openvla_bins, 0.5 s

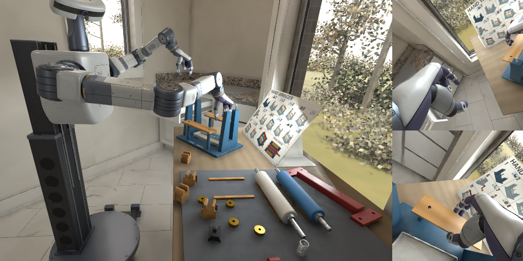R 128 -72 1066, -6 93 37, 73 -21 65, 46, tips 16 16 124, 24 77 126, 6 77 125, -10 42 58, -22 42 52. L -68 -335 1200, -4 94 34, -96 5 -27, 25, tips 15 -19 124, 15 -75 125, 6 -43 74, -10 -41 66, -22 -39 60. Base. Camera 1258, 4 -94 -35

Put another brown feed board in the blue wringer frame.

128 135 130 128 128 128 84 128 128 128 128 128 128 128 128 128 128 128 128 128 128 128 128 128 128 128 128 128 67 128 128 128 128 128 128 128 128 128 128 128 128 128 128 128 128 128 128
